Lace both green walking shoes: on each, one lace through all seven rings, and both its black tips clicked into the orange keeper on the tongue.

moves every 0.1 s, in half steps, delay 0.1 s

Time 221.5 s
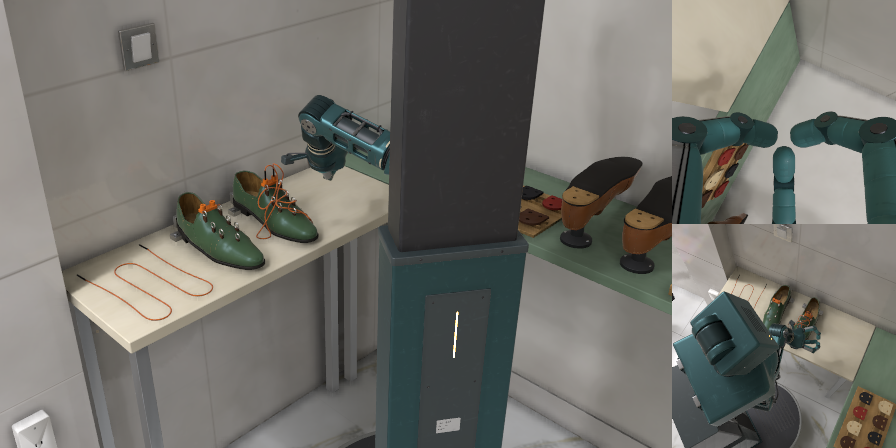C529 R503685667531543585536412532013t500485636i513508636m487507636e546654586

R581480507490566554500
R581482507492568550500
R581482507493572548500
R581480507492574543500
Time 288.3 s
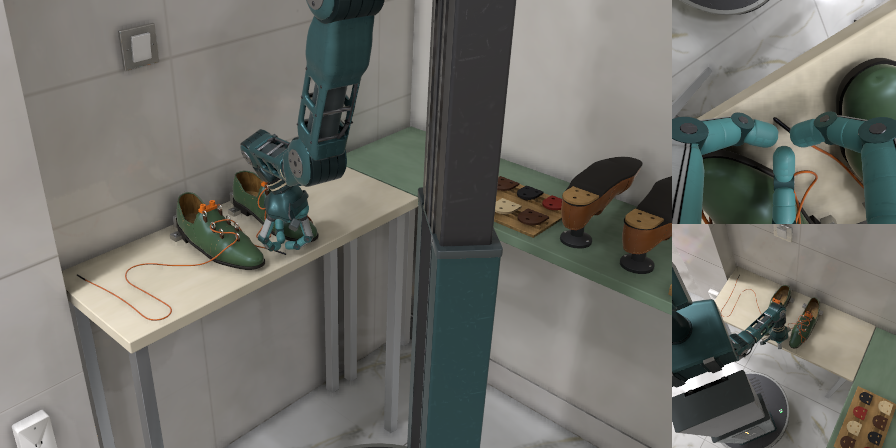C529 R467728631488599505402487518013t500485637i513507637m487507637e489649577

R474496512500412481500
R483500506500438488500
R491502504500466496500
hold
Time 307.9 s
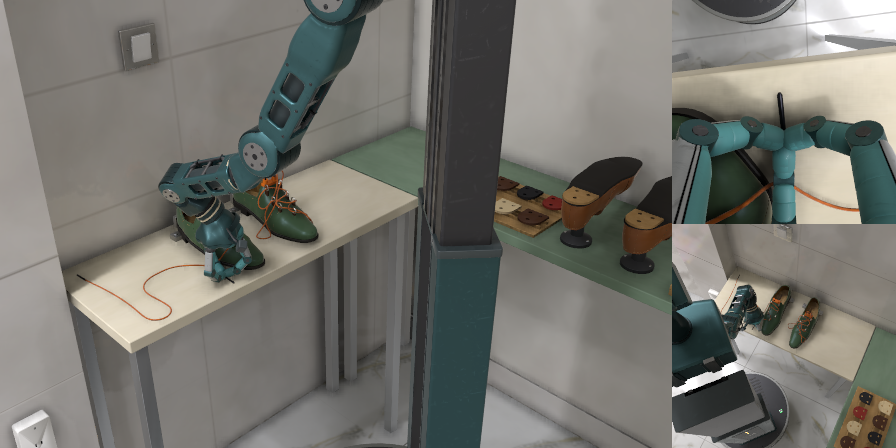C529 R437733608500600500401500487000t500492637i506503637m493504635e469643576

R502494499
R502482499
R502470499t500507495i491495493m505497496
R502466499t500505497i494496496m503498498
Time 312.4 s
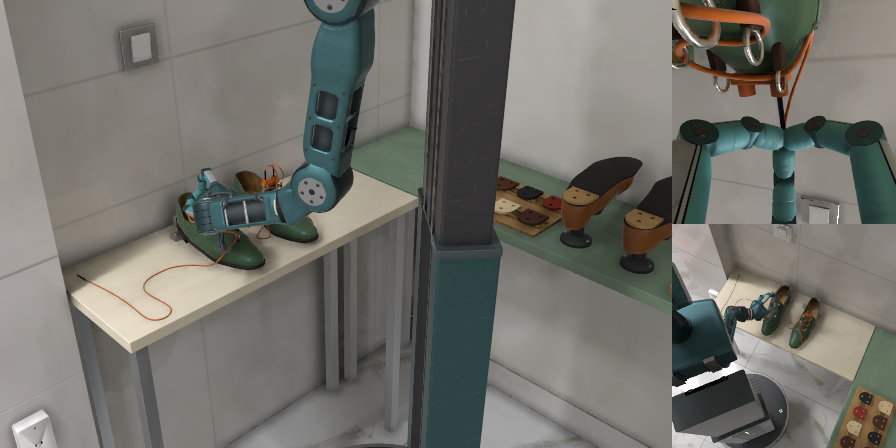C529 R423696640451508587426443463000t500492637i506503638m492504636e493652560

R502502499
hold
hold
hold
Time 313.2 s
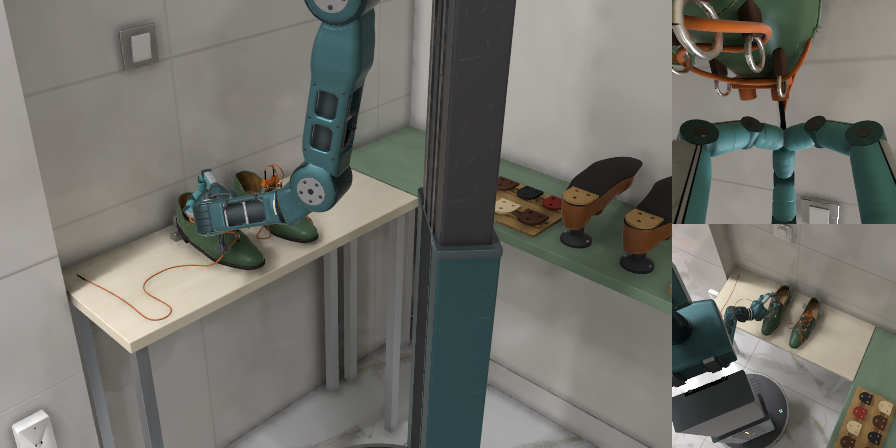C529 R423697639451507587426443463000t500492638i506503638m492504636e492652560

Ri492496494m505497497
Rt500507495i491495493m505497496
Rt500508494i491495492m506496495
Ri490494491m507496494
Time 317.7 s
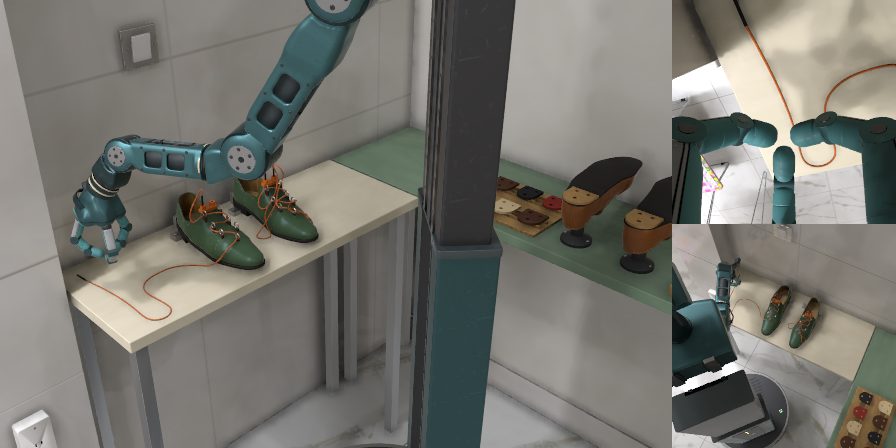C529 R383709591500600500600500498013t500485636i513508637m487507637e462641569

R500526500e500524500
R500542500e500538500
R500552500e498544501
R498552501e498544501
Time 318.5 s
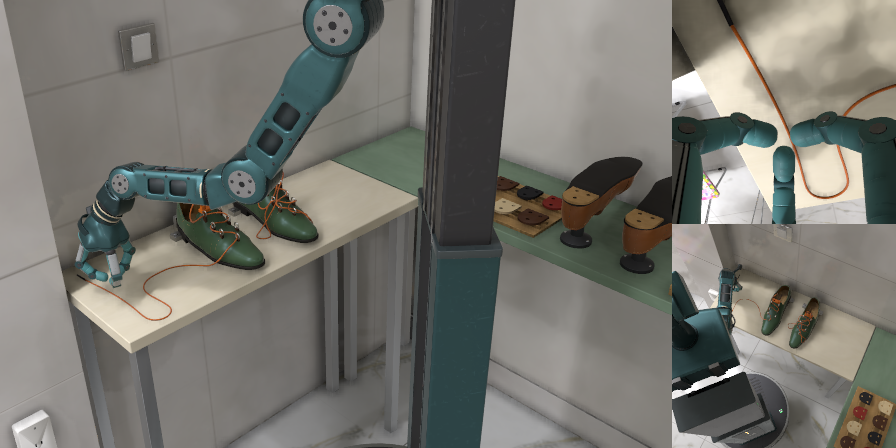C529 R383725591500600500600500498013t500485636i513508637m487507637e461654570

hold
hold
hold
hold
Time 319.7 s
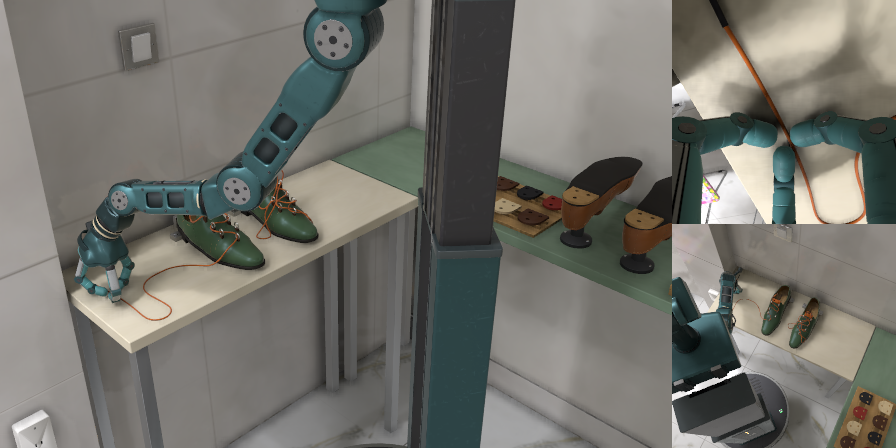C529 R381733590500600499600500498013t500485636i513507637m488507637e459656570

Rt500503500i498499500m502499500
R501504502t500505500i496498500m504498500
Rt500505500i496498500m504498500
Rt500504500i496498500m504498500
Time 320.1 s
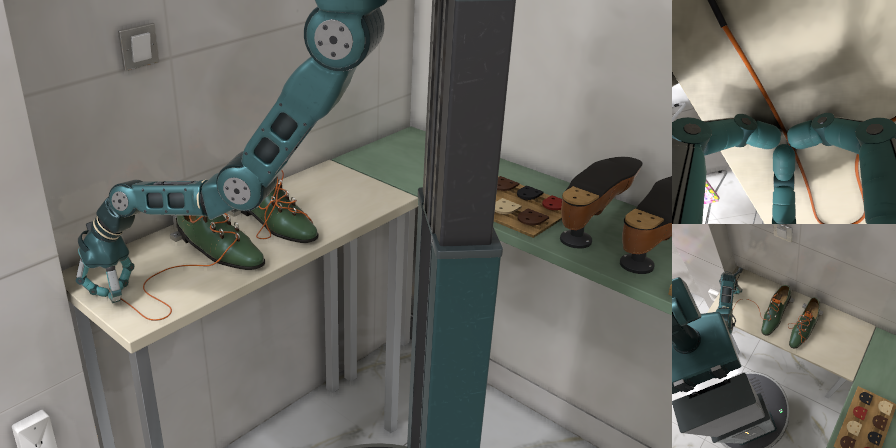C529 R381733591500600500600500498007t500489636i510506636m490506636e459656570

Rt500504500i496498500m504498500
Rt500504500i496498500m504498500
Rt500504500i496498500m504498500
R502504499t500505500i495497500m505497500
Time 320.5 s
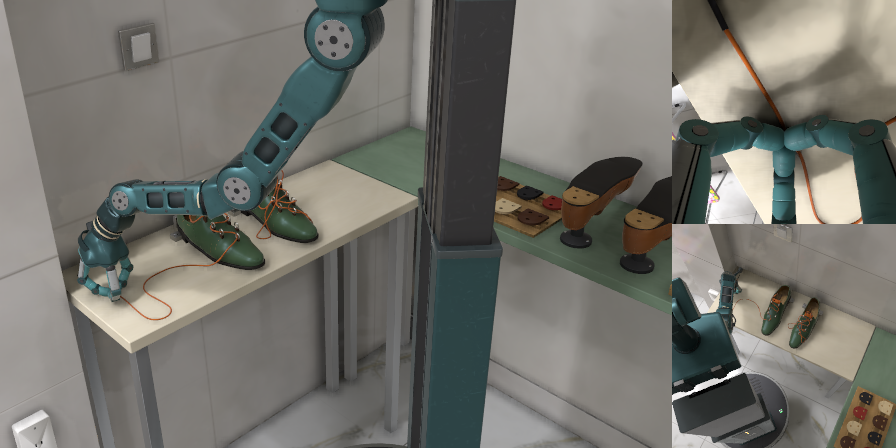C529 R381733591500600500600500498000t500492637i507504637m493504637e459656570

Rt500501499i499499499m501499499
Rt500504497i495497496m505497496
Rt500507495i491495493m509495493
Rt500509494i489494492m511494492
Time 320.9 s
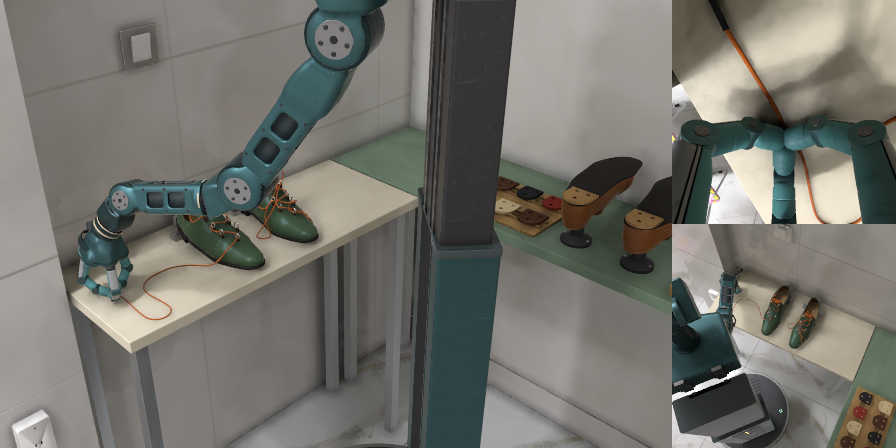C529 R381733591499600500600501498000t500493637i507504637m493504637e459656570

R502504499
R502494499
R505484497
R524484485
R546492472
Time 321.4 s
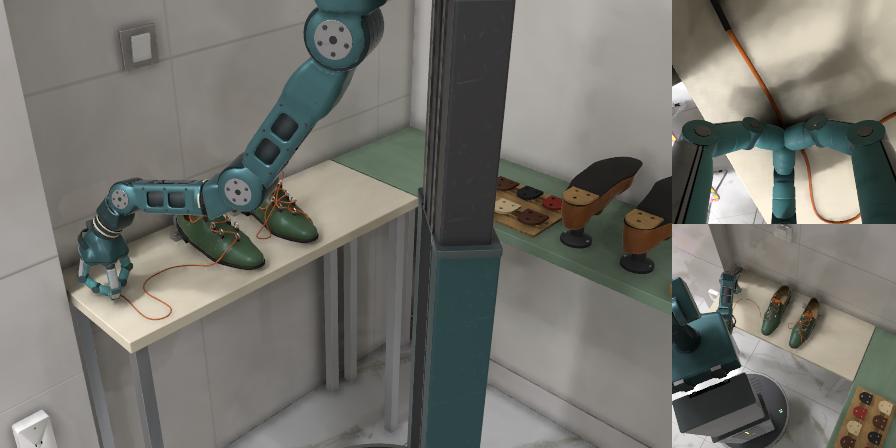C529 R381731590500600499600500498000t500493638i507504637m494504638e460657570

R565500460
R570500457
R562500463
R545500473
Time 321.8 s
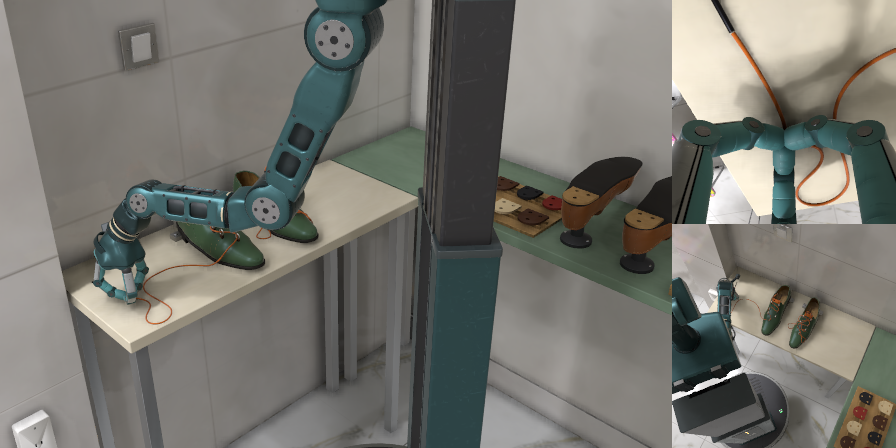C529 R393730583499600500600501498000t500493638i507504638m494504638e473664564

R522500486t500505495i493496494m507496494
Rt500498497i500500497m499500497
Rt500493499i505503499m494503499
Rt500492500i506503500m493504500
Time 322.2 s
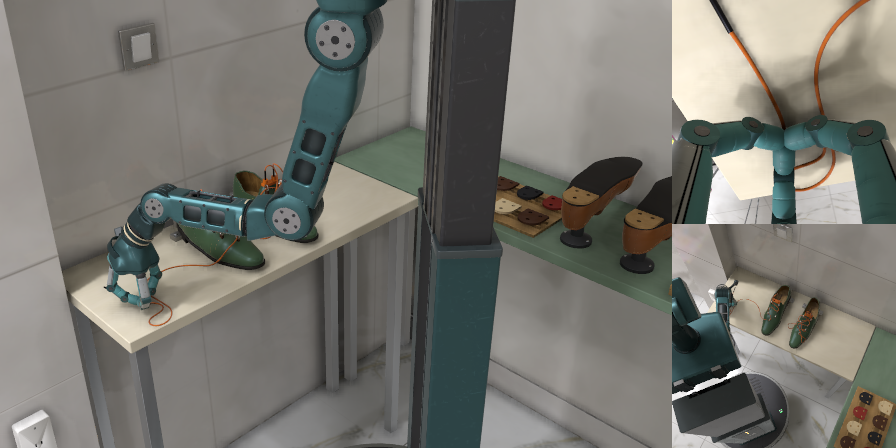C529 R399730580500600500600500498000t500492637i507504637m493504637e480667562

hold
Rt500498500
Rm499500500
hold
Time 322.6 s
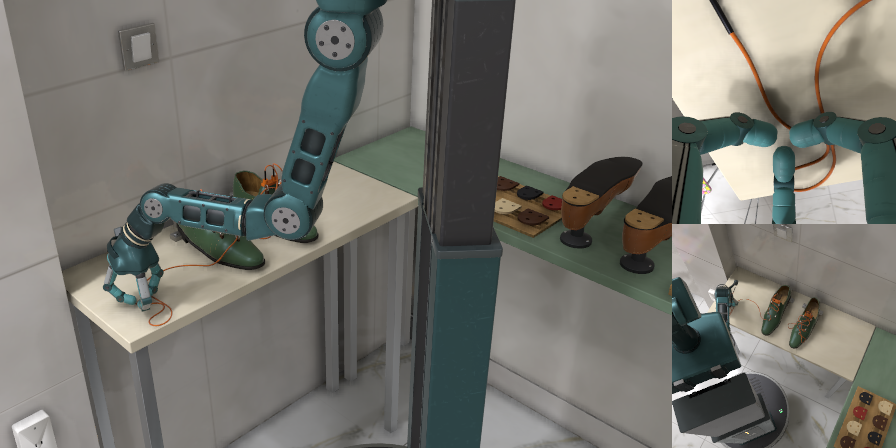C529 R399730580500600499600500498014t500485637i513507637m487508637e480667562

hold
R498486501500498500500
R492474505502494499500
R471478521502478499500
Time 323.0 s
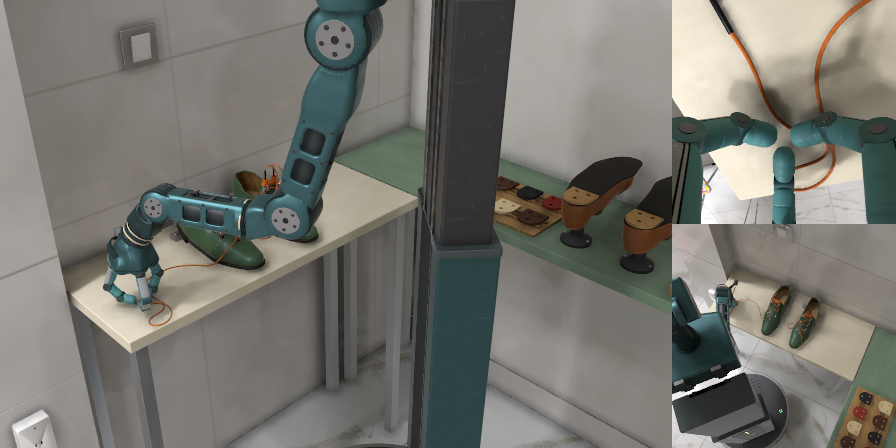C529 R399730580500600499600500498014t500485637i513507637m487508637e480667562

R448490538499462498500
R434496550496450498500
R433498551497450499500
R448502541499460503500
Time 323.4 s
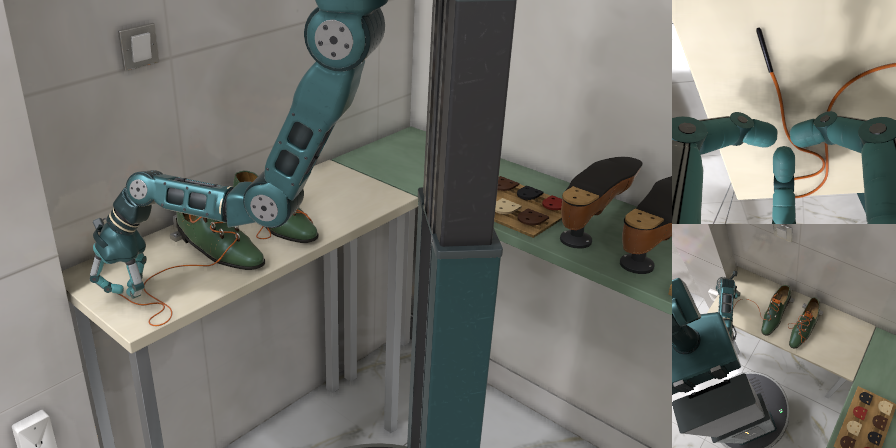C529 R390727586501600499598499521014t500485637i513507637m487508637e468662568

R469504525502476503500
R488504510502488503500
R496500500501496502500
hold
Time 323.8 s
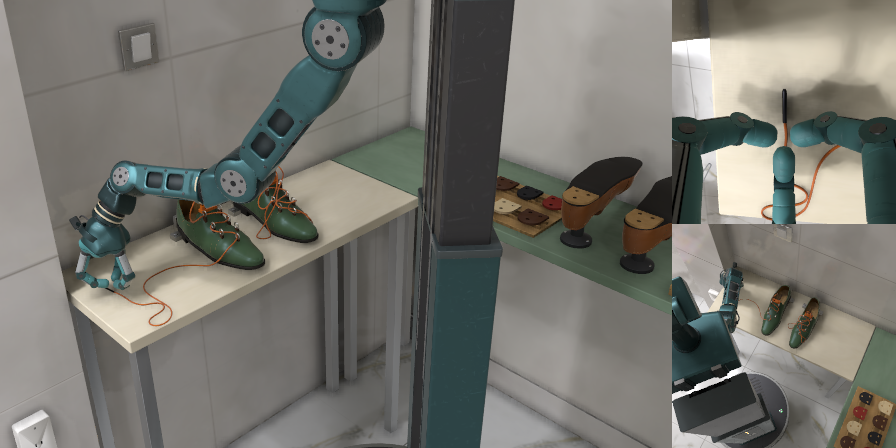C529 R382727592500600500591500541014t500485637i513507637m487508637e457655575

R500500500
R501502502
R501510502
R503520501
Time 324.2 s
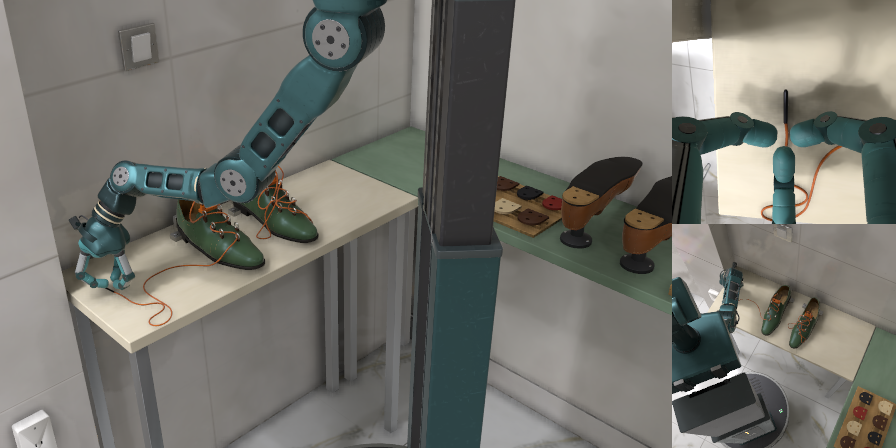C529 R382727592500600500591500541014t500485637i513507637m487508637e457655575

R503524501
R500522500
R500518500
R500514500
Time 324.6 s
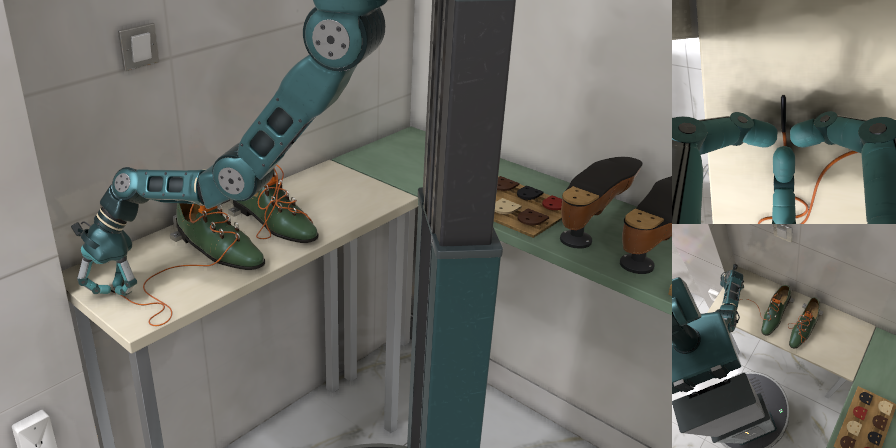C529 R382732592500600500591500541014t500485637i513507637m487508637e456654575

R500508500
hold
R500506500
Rt500503500i497498500m501499501
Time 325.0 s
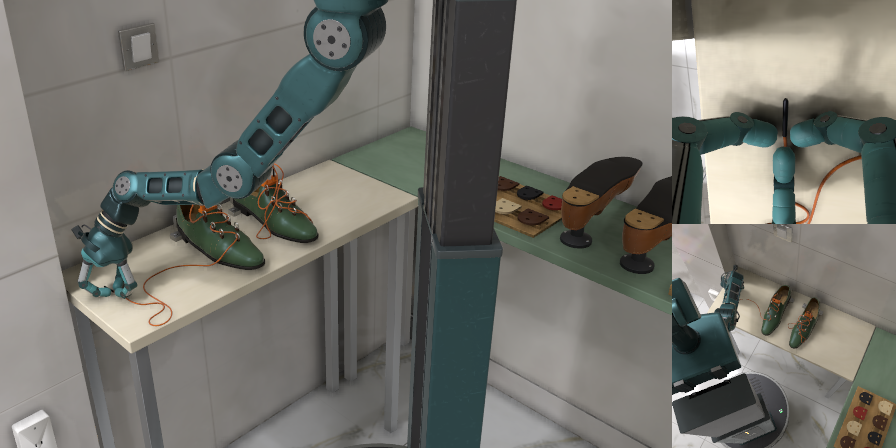C529 R382733592500600500591500541013t500485637i513507637m488507635e455653576

Rt500505500i495497500m503498501
Rt500505500
Rt500505500i496497500m503498502
Rt500505500i496497500m503498502
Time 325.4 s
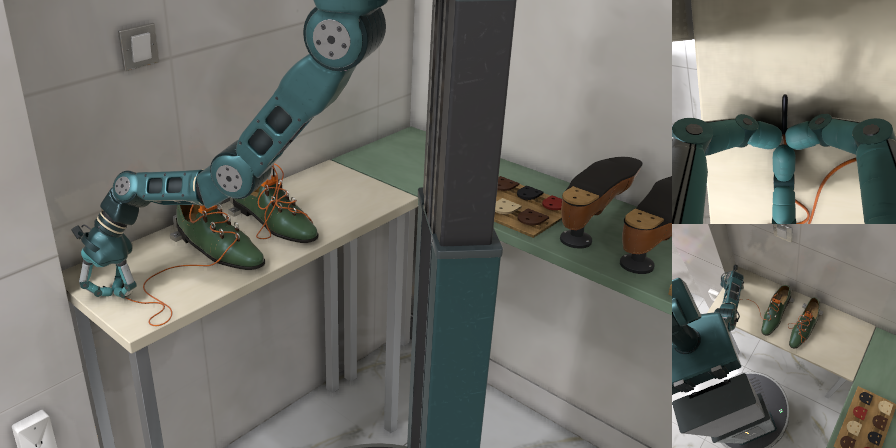C529 R382733592500600500591500541005t500489636i509505637m490505635e455653576

Rt500505500i496497500
Rt500505499i495497499m503498501
Rt500501499i498499499m500500501
Rt500504497i495497496m504498498
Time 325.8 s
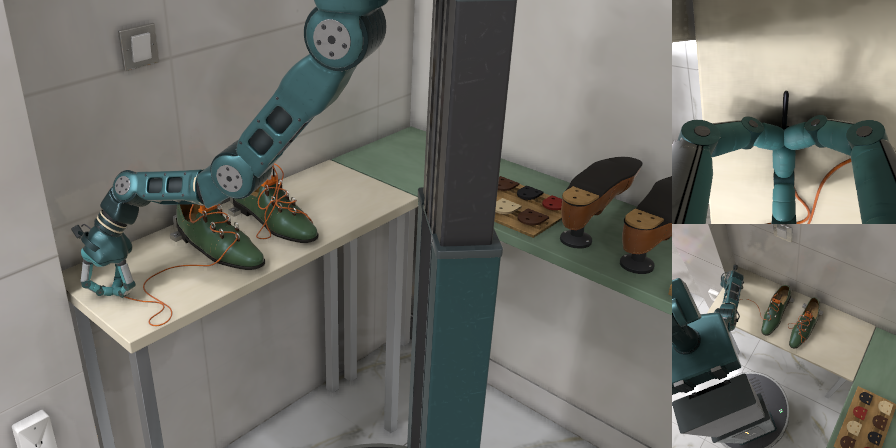C529 R382733592500600500591500541000t500492638i507504638m492504636e455653576

Rt500507495i491495493m507496495
R502506499t500509493i489494491m509495493
R502494499t500509494
R502482499
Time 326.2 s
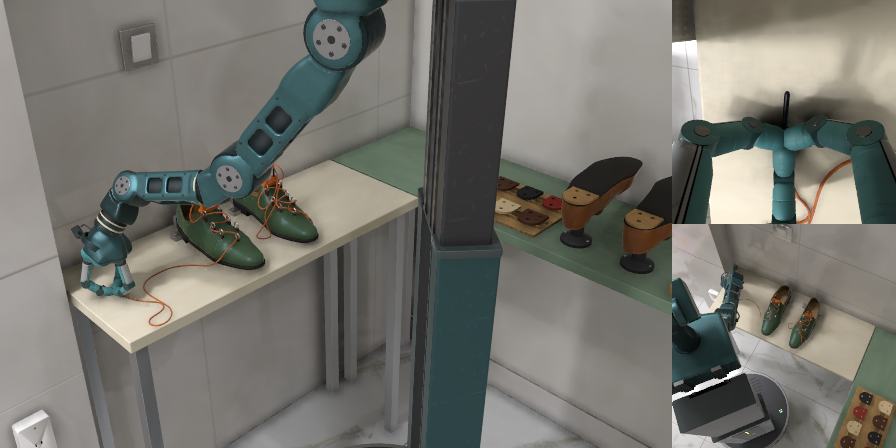C529 R382733592500600500591500541000t500493638i507504637m493504636e456653575

R500472500t500508495i491495493m507496495
R500468500t500507495i492495494m506497496
R502476499
hold
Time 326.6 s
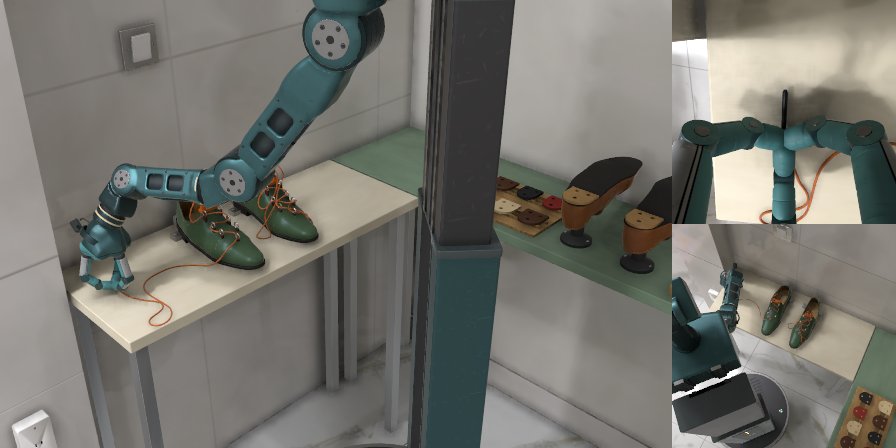C529 R382728592500600500591500541000t500493638i507504638m493504636e457655575

Ri491495493m506496495
hold
hold
Rm507496495
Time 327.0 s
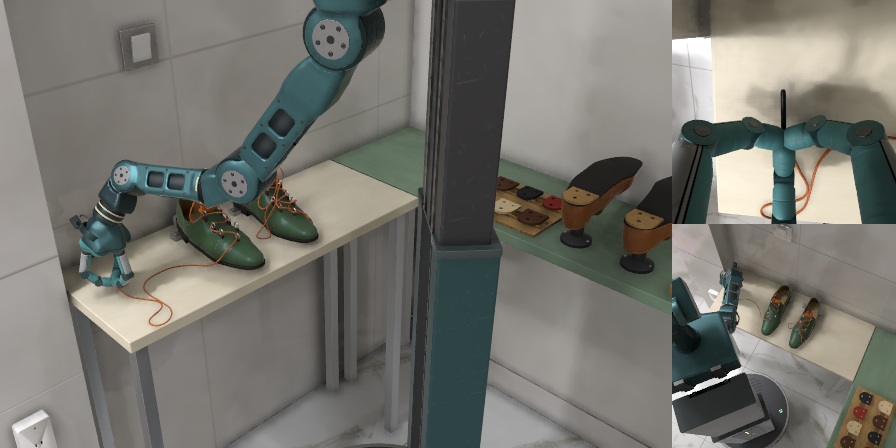C529 R382727592500600500591500541000t500493638i507504638m493504636e458655574

hold
Rt500508494
Ri490494492m507496494
R498492501e500492500
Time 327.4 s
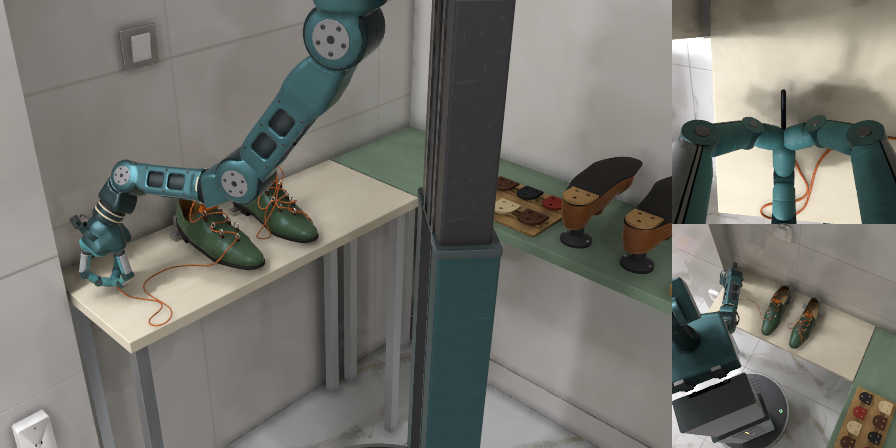C529 R382727592500600500591500541000t500493638i507504638m493504636e458655574

R500478500e500478500
R500460500m508496494e500464500
R502450499e502458499
R500448500e502458499
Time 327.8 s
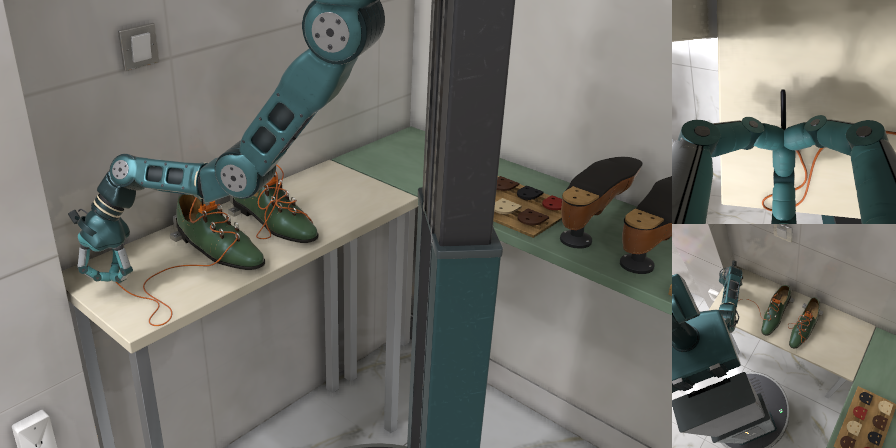C529 R382722592500600500591500541000t500493638i507504638m493504636e458651574

R500454500e502458499
R500458500t500509494e500458500
R500462500e500456500
R500472500i489494491e498456501
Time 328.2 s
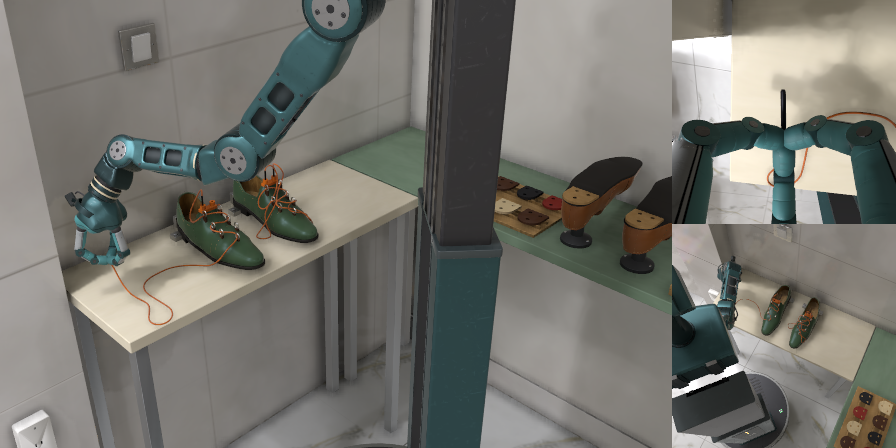C529 R382712592500600500591500541000t500493638i507504638m493504636e458643574

hold
Rm508495493
hold
hold
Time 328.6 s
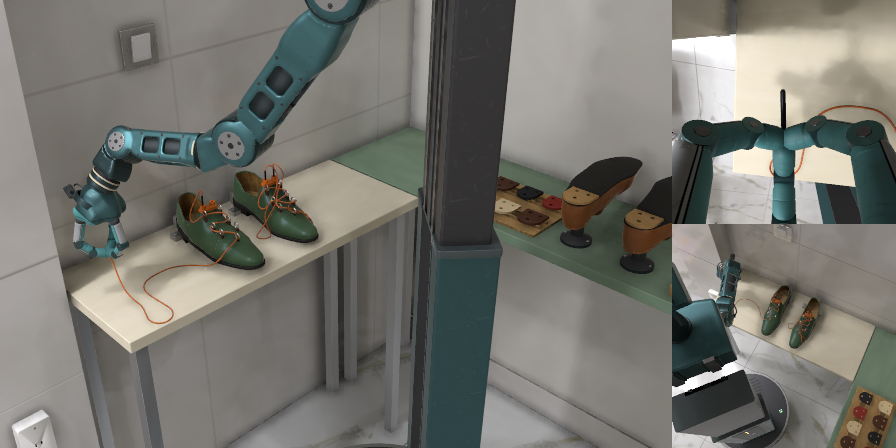C529 R382709592500600500591500541000t500493638i507504638m493504636e458637575

hold
R512494507499508503500
R526488514497518507500
R551490527493536512500
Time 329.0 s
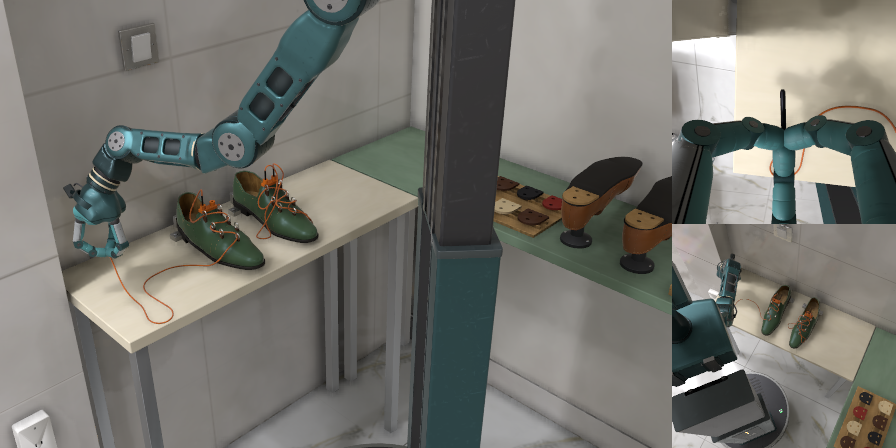C529 R383709593499600500592501539000t500493638i507504638m493504636e459638574

R570494538489550516500
R584500546490560521500
R587500546490562521500
R589502545490562521500
